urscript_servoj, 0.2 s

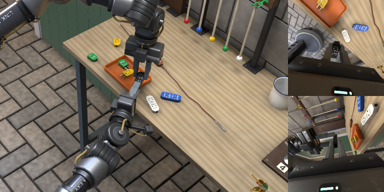R joints 67 -21 -77 49 -5 6 -30, 583 382 118, 26 97 0, 0 0 -100, 12. L joints -54 147 37 67 -71 47 12, 595 431 130, -4 -14 -99, 96 -27 0, 24. Torso joints 575. Camera 580 -579 1163, 2 66 -75, 100 5 7
servoj([1.1723, -0.3662, -1.3481, 0.8572, -0.0829, 0.1081, -0.5185]) # right
rq_move(227) # right
servoj([-0.9477, 2.5592, 0.6493, 1.1683, -1.2390, 0.8137, 0.2030]) # left
rq_move(199) # left
set_torso([0.575])

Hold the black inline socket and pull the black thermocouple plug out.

servoj([1.1722, -0.3657, -1.3482, 0.8583, -0.0830, 0.1072, -0.5184]) # right
rq_move(255) # right
servoj([-0.9472, 2.5592, 0.6493, 1.1681, -1.2394, 0.8149, 0.2024]) # left
rq_move(252) # left
